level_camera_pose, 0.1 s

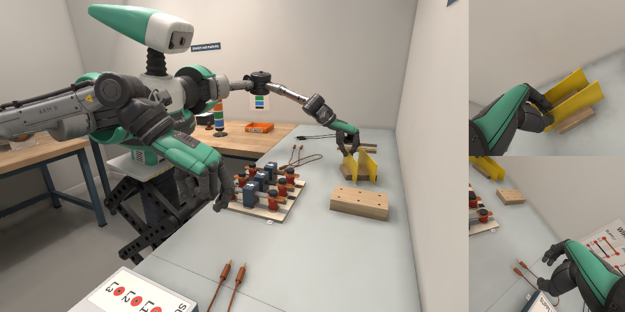R -67 227 380, -1 100 0, 99 1 -15, 32, tips 15 23 124, 24 70 125, 6 70 125, -10 40 66, -22 39 60. L 400 343 863, 14 99 -3, -98 14 16, 0, tips 15 -37 125, 24 -53 126, 6 -53 126, -10 -40 66, -21 -39 60. Base. Camera 1216, -2 36 93, 100 6 0
R483557345499600500599501485032t500500500i500500500m500500500r500500500l500500500 L600586466514599497402514516000t500500500i500500500m500500500r500500500l500500500 B500500500

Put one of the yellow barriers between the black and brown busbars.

Ri500499500m500501500r500500499 L600585466514599497402514516000t507454468i493524486m498523484r500500498l500500498
